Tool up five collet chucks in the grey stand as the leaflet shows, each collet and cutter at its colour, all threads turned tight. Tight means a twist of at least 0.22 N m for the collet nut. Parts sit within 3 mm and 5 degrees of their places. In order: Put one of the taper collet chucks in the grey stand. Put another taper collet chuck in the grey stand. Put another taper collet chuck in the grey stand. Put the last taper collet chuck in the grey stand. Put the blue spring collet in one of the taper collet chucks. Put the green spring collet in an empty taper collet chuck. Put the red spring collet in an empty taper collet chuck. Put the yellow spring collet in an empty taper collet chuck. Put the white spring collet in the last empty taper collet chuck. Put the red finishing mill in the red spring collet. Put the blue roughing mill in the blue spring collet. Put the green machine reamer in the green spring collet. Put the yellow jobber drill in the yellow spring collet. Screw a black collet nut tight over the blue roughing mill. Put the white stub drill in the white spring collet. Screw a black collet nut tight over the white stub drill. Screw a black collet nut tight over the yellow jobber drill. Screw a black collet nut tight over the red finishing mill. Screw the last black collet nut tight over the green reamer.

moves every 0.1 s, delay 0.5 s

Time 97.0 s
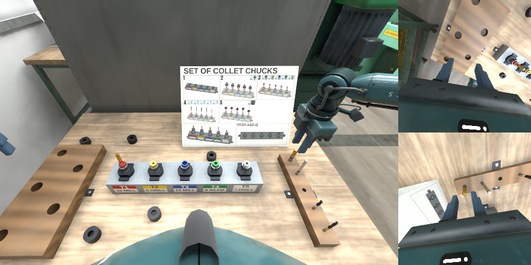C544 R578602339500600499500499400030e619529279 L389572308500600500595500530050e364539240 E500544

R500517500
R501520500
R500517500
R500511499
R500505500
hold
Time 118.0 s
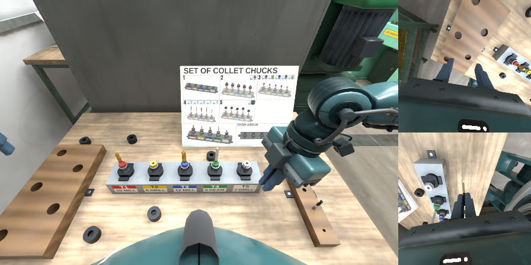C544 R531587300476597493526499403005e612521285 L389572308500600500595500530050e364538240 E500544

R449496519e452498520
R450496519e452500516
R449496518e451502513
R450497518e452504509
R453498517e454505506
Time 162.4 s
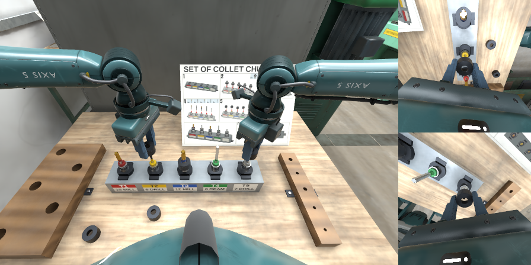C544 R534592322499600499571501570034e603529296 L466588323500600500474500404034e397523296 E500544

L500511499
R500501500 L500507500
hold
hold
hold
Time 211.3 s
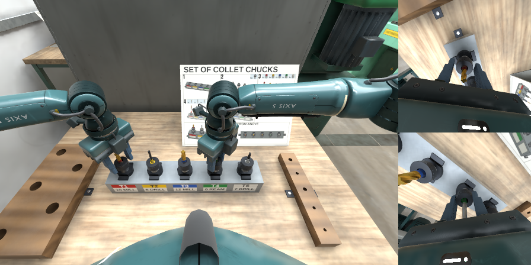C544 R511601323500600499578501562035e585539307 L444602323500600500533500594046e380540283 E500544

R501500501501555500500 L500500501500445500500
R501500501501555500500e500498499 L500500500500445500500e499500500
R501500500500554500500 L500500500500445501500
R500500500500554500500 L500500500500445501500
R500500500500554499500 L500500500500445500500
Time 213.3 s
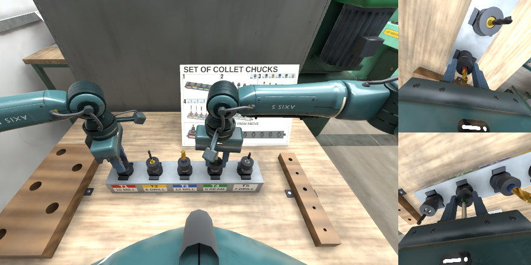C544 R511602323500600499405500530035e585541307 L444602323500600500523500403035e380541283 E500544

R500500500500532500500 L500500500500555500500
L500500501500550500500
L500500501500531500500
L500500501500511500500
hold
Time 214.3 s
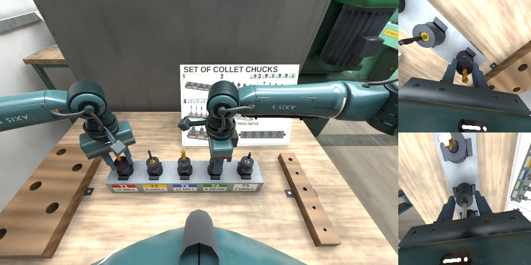C544 R511602323500600499494501600046e585541307 L444602323500600500413500451034e380540283 E500544

R501501501500447500500 L500500500501554499500e499499500
R500500501500447500500 L501500501500555500500
R500500500500447500500 L501500501500555500500
R500500500500447500500 L500500500500554499500e500499500
R500500500500447500500 L500500500500555499500
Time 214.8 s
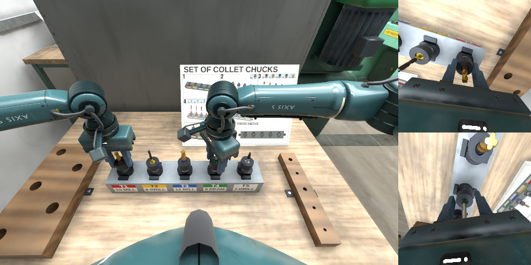C544 R511602323500600500430500571046e585541307 L444602323500600500403500523034e380540283 E500544

R500500500500447500500 L500500500500555499500
R500500500500448500500 L501500500500554500500
R500500500500448500500 L501500500500555500500e500498501
R500500500500447500500 L501500500499555499500
R500500500500447500500 L500500500499555500500
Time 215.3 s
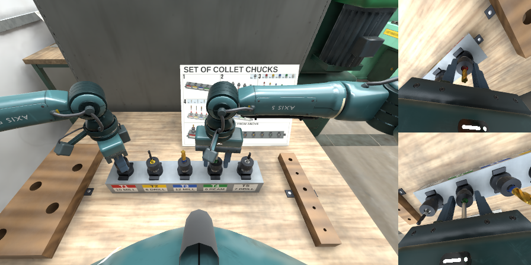C544 R511602323500600500401500489046e585541307 L444602323500600500460500592034e380540283 E500544

R500500500499447500500 L500500500500554500500
R500500500499447500500e500500501 L500500500500554500500e500497500
R500500500500447500500 L500500500499555500500
R501500500500448500500 L500500500499554500500
R501500500500448500500e499496500 L500500500500554500500
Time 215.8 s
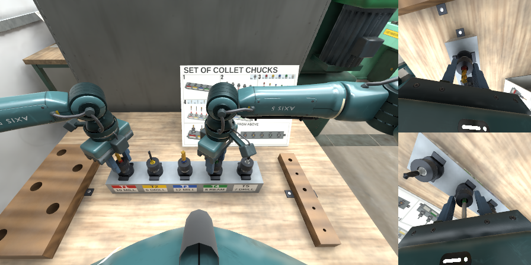C544 R511602323500600500456500410046e585541307 L444602323500600500559500581034e380540283 E500544

R500500500500448500500 L500500500500555500500
R499500500500447500500 L500500500500555500500
R500500500500447500500 L500500500500551500512
R500500500500447500500 L500500500500531500500
R500500500500451500479 L499500500500511500500
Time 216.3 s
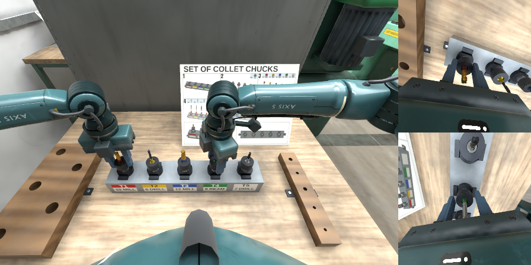C544 R511601323500600500551500414046e585539307 L444602323500600500600500491034e380539283 E500544

R500500500500470500500
R500500500500491500500 L500500500500496501500
R500500500500503500500 L500500500500477501500e501497501
R500500500500510500500 L500500500500458500500
R500500500500526500500 L500500500500449500500
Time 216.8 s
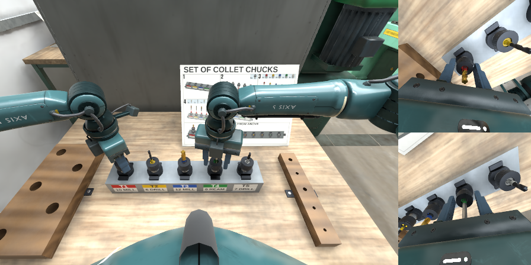C544 R511602323500600500600500496045e585540307 L444602323500600500563500423046e380540283 E500544

R500500500500542500500 L500500500500448500500
R500500500500550500500e500501501 L500500500500448500500e500498500
R500500500500551500500 L500500500500447500500
R500500500500551500500 L501500500500447500500
R500500500500551500500e500499501 L501500500500448500500
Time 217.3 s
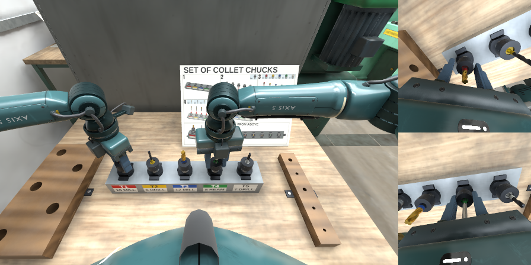C544 R511602323500600500600500501034e585540307 L444603323500600500590500456046e380540283 E500544

R500500500500552500500 L500500500500447500500
R500500500500552500500 L499500500500447500500e499500500
R500500500500551500500 L499500500500447500500
R500500500500551500500 L500500500500447500500
R500500500501551500500e501498500 L500501499500448500500e500499501
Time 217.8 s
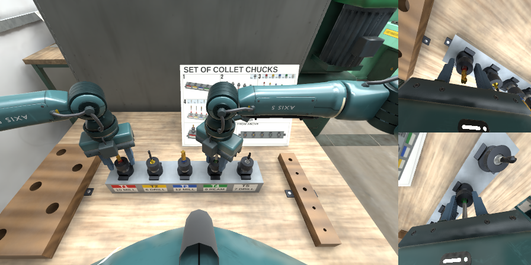C544 R511602323500600500561500420034e584540307 L444602323500600500586500551046e381540283 E500544

R500500500501552500500 L500500500500447501500
R500500500500552500500 L500499500500447500500
R500500500500551500500 L500500500500447500500
R500500500501551500500 L500500500500448500500e500500501
R500500500501551500500e499498501 L500500500500447500500
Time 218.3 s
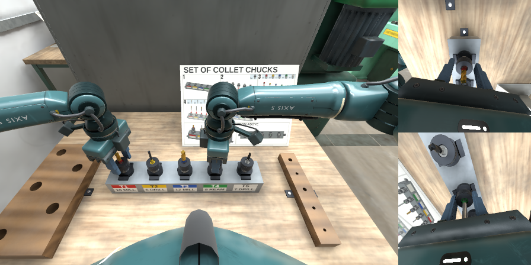C544 R511602323500600499468499405034e584540307 L444602323500600500503500600046e380540283 E500544

R500500500500551500500 L500500500500447500500
R500500500500551499500 L500500500500448501500
R500500500500551499500 L500500500500448501500e501499502
R500500500500548500500 L500500500500447500500
R500500500500530500500 L500500500500447500500
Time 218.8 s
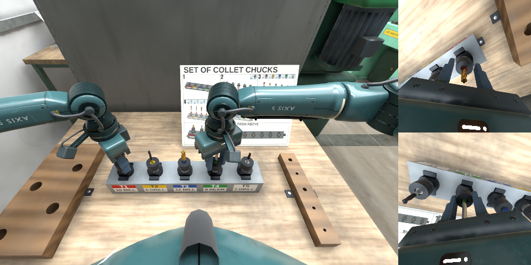C544 R511602323499600500402499482034e585540307 L444602323500600500412500548046e380540283 E500544

R500500500500511500500 L500500500500451500478
L500500500500470500500
L500500500500491500500
hold
hold
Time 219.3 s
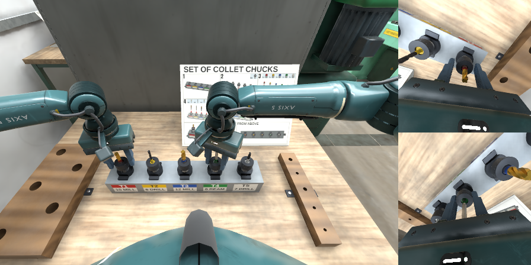C544 R511602323499600499419500559034e585541307 L444602323500600500408500461046e380541283 E500544

L500500500500501500500
hold
hold
R500500500500507499500
R500500500500511499500
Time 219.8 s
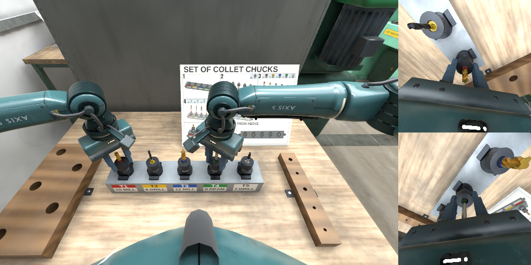C544 R511602323499600499421500562034e585541307 L444602323500600500428500431035e380541283 E500544

R500500500500509500500
hold
hold
R500500500500501500513 L500500500500522500500e501496502
L500500500500545500500
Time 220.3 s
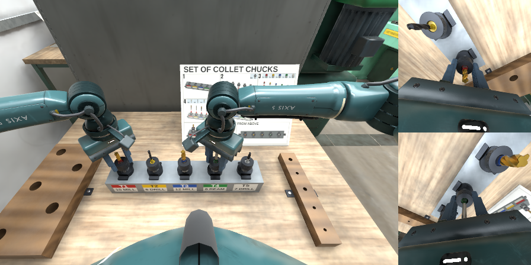C544 R511602323500600500426500568034e585541307 L444602323500600500427500432035e380541283 E500544

L500500500500553500500
R500500500500501500500 L500500500500554500500
L500500500500553500500
R500499500 L500500500500553500500e499497500
R500492500 L500500500500553500500
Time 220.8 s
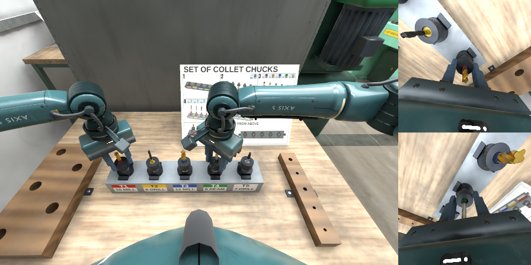C544 R511602323500600500428500570047e585541307 L444602323500600500409500459035e380540283 E500544

R500483500500500500503 L500500500500553500500
R499468500 L499500500500554499500
R501458500 L499500500500554499500
R508457499 L499500500500553500500e500497501
R517463497 L499500500500553500500
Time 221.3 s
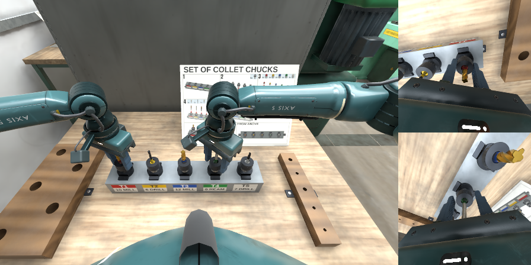C544 R511601323500600500429500570047e585541307 L444602323499600500416499555035e380540283 E500544

R530472495 L500500500500554500500
R541481492 L500500500500553500500
R547487491 L500500500500553500500
R548491491 L500500500500553500500
R549493491e538499467 L500500501500553500500e501496501
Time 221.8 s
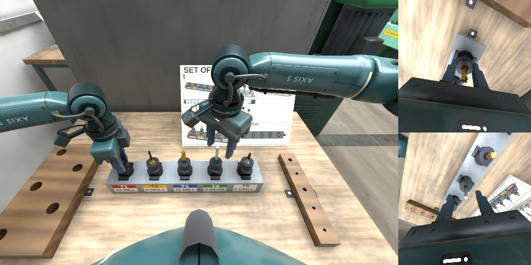C544 R515581322499600500429500570050e588531305 L444603323500600500503500600035e380540283 E500544

R549494490 L500500501500553500500
R549494491 L500500501500554500500
R548493491 L500500501500550500500
R549493491 L500500501500531500500
R550494491 L500500501500512500500
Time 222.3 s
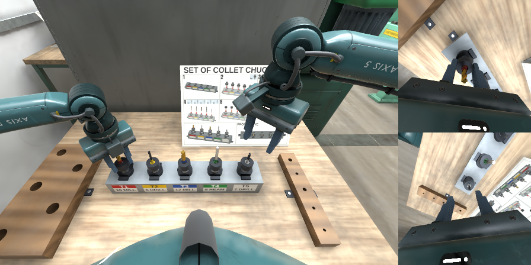C544 R540573317499600500429499570050e610529290 L444602323500600500586500551035e380540283 E500544

R549494491
R547495492
R543498493
R537502493
R523506495
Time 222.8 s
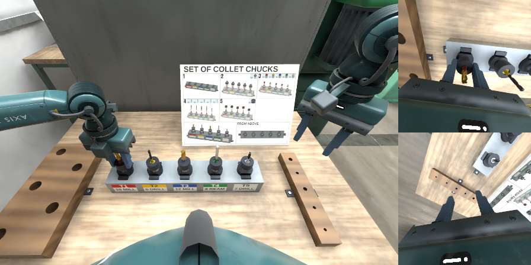C544 R567569312499600500428499570050e626532268 L444602323500600500599500487035e380539283 E500544

R510509498
R503507500
hold
hold
hold
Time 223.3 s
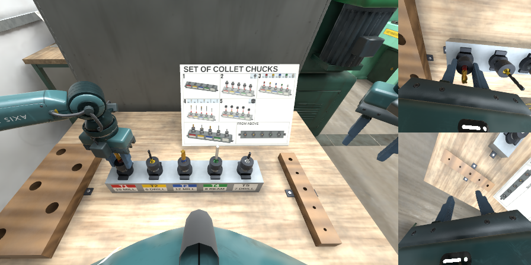C544 R588569307499600500429499570050e632536251 L444602323500600500599500487035e380539283 E500544

hold
hold
R499500501
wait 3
L500500501500501500513
hold
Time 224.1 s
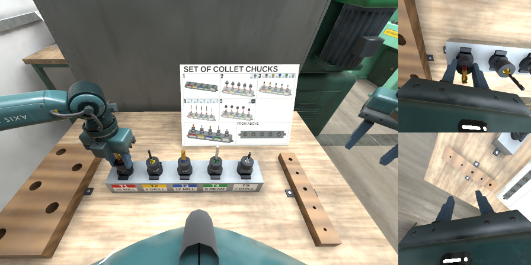C544 R589571307500600500429500570050e632537250 L444602323500600500599500486035e380539283 E500544

hold
hold
L501496499
L501488500
L500475500
L499461500500500500503e500481498
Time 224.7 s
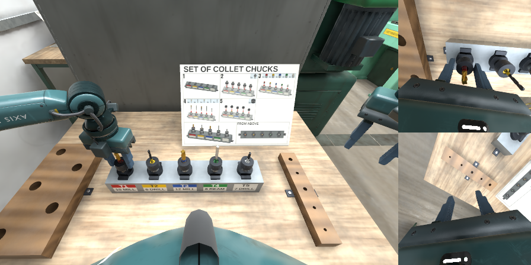C544 R589571307500600500429500570050e632536250 L444602323500600500599500486048e380539283 E500544

L492454497e496480492
L481456493
L471462489
L463468486
L459473484
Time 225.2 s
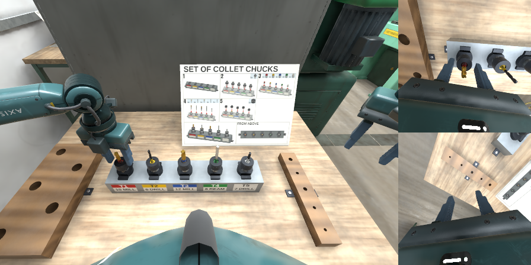C544 R589571307500600500429500570050e632536250 L444591323500600500599500485051e380535282 E500544

L458476483
L460480484
L465485486
L474493490
L487501495
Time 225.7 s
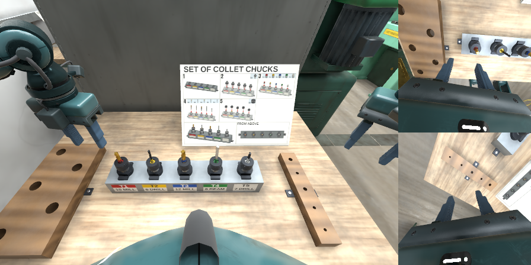C544 R589571307500600500429500570050e632537250 L427571316501600500599499485051e372531268 E500544

L495504499
L499503500
hold
hold
hold
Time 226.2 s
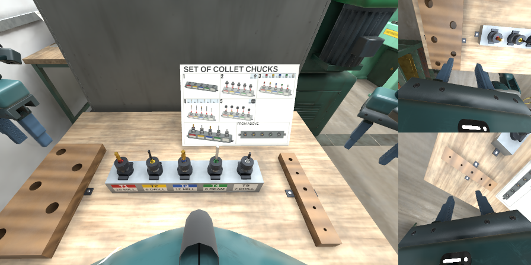C544 R589571307500600500429500570050e632537250 L412565310501600500599499485051e367534254 E500544

hold
hold
hold
hold
hold
